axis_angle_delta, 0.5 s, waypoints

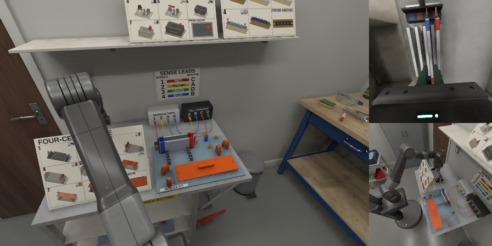R 713 97 128, 0 0 -100, 99 -16 0, 14. Base. Camera -85 -31 711, 75 -30 -58, -37 -93 0

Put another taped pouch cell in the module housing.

position: -3.4 -11.8 1.6; rotation: -0.10 0.99 0.04 0.1; gripper: 2.0
base: 0.0 0.0 0.0
